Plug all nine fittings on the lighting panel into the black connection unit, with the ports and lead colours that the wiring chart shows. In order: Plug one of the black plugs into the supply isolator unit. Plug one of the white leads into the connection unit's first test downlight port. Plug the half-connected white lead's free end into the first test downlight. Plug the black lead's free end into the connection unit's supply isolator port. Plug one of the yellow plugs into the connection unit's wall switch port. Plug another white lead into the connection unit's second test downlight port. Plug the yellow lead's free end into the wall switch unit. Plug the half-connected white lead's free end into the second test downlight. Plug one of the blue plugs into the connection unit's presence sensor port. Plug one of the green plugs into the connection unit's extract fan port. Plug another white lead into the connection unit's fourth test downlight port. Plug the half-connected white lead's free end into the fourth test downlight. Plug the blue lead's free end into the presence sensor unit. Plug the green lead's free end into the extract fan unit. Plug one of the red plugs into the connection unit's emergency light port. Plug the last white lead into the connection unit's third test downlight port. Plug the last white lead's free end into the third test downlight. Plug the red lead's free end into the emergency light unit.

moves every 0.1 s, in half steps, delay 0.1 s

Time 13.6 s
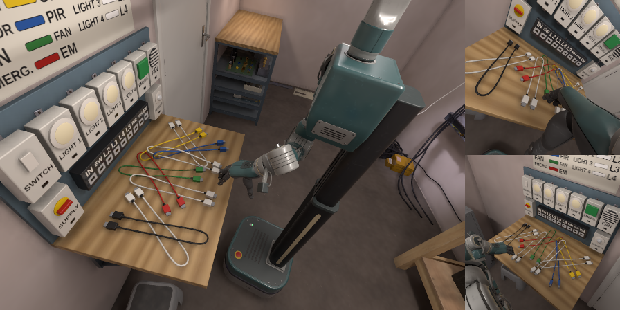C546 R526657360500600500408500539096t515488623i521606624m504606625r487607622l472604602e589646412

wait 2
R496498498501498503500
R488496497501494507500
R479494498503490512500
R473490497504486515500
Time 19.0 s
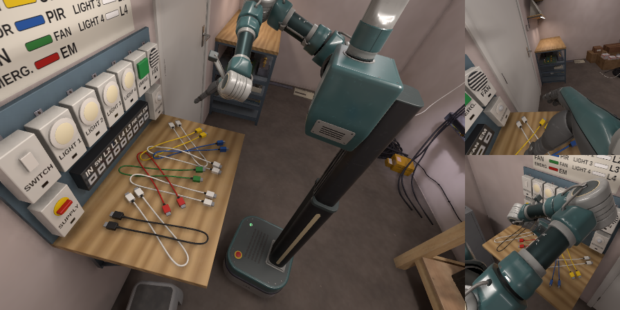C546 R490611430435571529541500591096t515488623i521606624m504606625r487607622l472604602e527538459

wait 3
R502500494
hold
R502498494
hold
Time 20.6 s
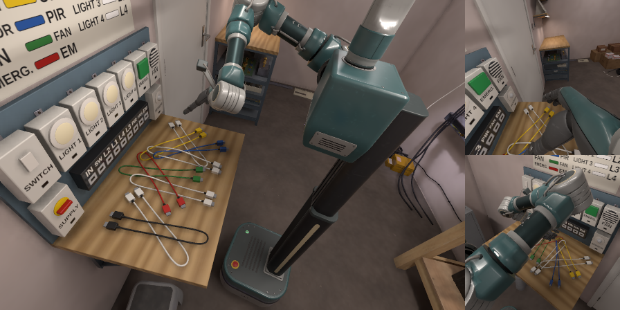C546 R480611405434571525535500594096t515488623i521606624m504606625r487607622l472604602e515538435

B499560526
B499562527
B499562527
B499561527
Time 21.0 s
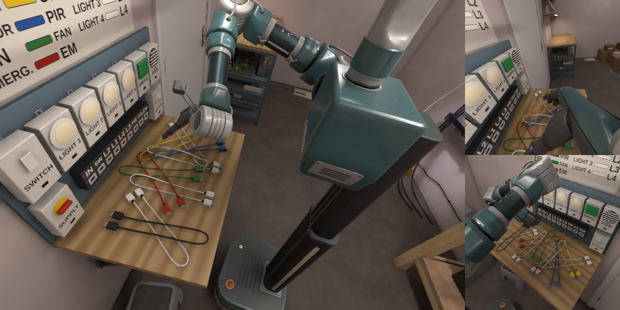C546 R470611373432571520528500596096t515488623i521606624m504606625r487607622l472604602e502538406

B499558526
B499553523
B499546520
B499538517
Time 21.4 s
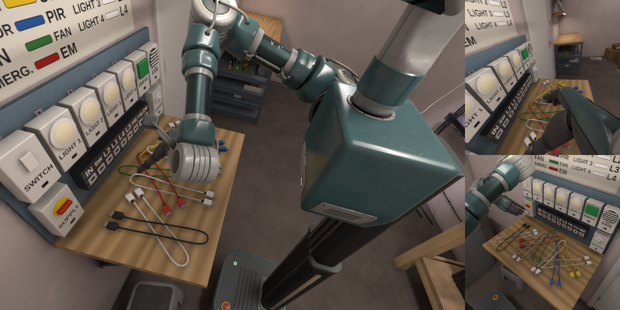C546 R462611342431571515521500598096t515488623i521606624m504606625r487607622l472604602e492538378

B500529513
B500519508
B500509504
hold
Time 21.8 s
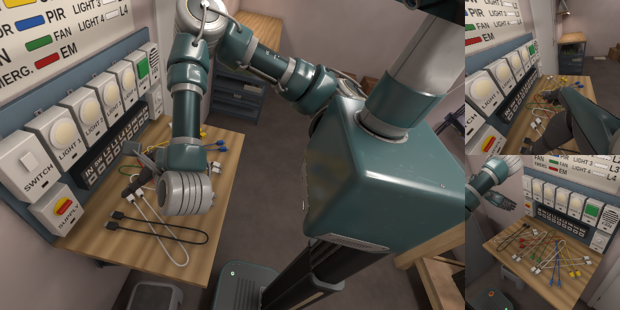C546 R460611330431571513519500598096t515488623i521606624m504606625r487607622l472604602e489538367

hold
hold
hold
hold
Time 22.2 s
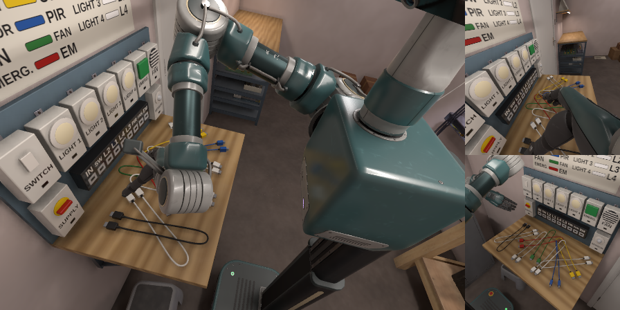C546 R461611332431571513519500598096t515488623i521606624m504606625r487607622l472604602e489538367

hold
hold
hold
hold
R503504499
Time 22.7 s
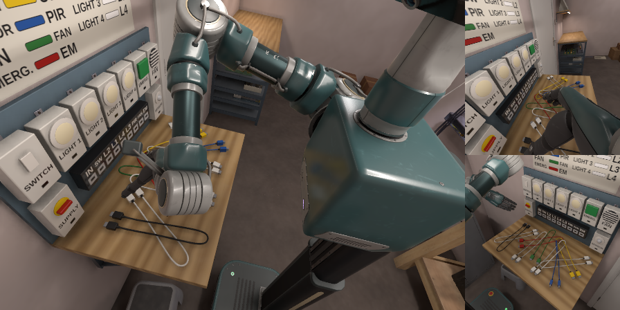C546 R460611331431571513519500598096t515488623i521606624m504606625r487607622l472604602e489538367

R501514498e500516500
R502528496e500530500
R503540497e500542500
R503550499e498548499
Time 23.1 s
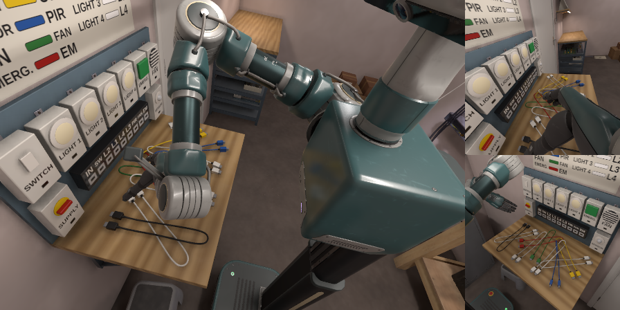C546 R460616331431571513519500598096t515488623i521606624m504606625r487607622l472604602e489543367

R503552499e498550499
R501548498e498548499
R502540496e500542500
R503540499e500542500
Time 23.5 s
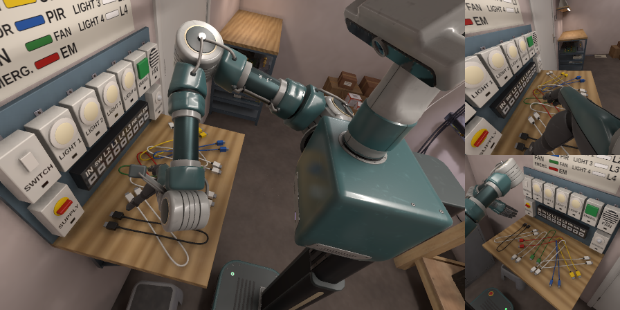C546 R460626331431571513519500598096t515488623i521606624m504606625r487607622l472604602e489553367

R503542499e499542502
R503540499e499542502
R501536498e500540500
R502534496e502536501
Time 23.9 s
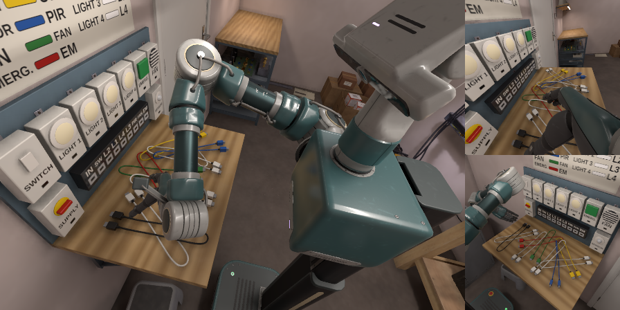C546 R460635331431571513519500598096t515488623i521606624m504606625r487607622l472604602e489561367

R503542499e500542500
R503540497e500542500
R503540499e499542502
R501538498e500540500
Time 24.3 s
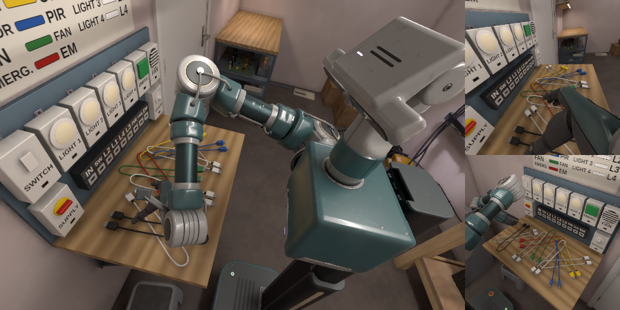C546 R460643331430571513519500598096t515488623i521606624m504606625r487607622l472604602e489570367

R503538499e499540502
R501532498e502536501
R503524499e503530503
Re503516503
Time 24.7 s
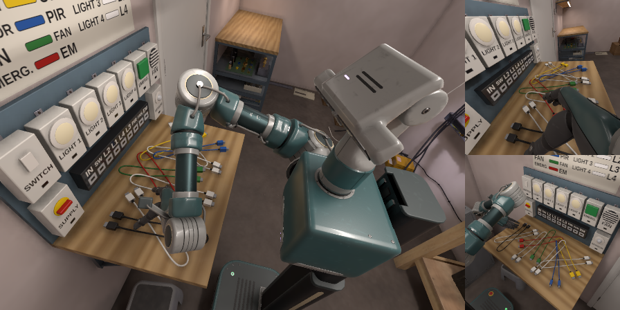C546 R460650331431571513519500598096t515488623i521606624m504606625r487607622l472604602e489577367

hold
hold
R502502496
hold
